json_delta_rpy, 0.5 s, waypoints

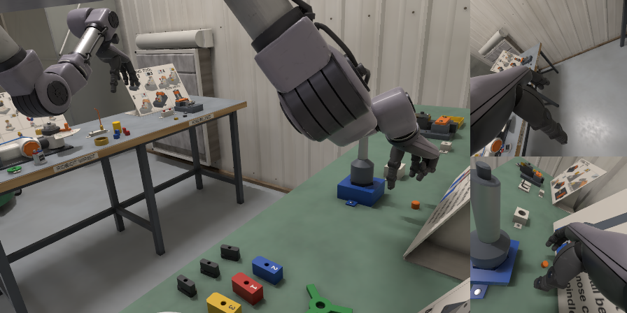R 419 -582 78, 7 7 -100, 71 -70 0, 71, tips 15 4 125, 24 90 125, 5 90 125, -11 40 66, -27 38 60. L 574 244 294, 0 0 -100, -100 0 0, 96, tips 15 12 123, 26 -105 124, 5 -106 125, -16 -106 122, -40 -102 103. Base. Camera -405 -444 455, 88 30 -36, 29 -95 -8

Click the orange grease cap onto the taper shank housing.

{"right": {"position": {"x": -0.6, "y": -28.6, "z": -10.1}, "rotation": {"roll": -4.3, "pitch": 3.9, "yaw": 20.0}, "thumb": {"thumb_x": -0.3, "thumb_y": -0.2, "thumb_z": 0.0}, "index": {"index_x": 0.1, "index_y": 0.5, "index_z": -0.1}, "middle": {"middle_x": 0.0, "middle_y": 0.2, "middle_z": -0.3}, "ring": {"ring_x": -0.1, "ring_y": 0.0, "ring_z": 0.1}, "little": {"little_x": -0.3, "little_y": -0.2, "little_z": -0.7}}, "left": {"position": {"x": 0.1, "y": 0.1, "z": 0.1}}}
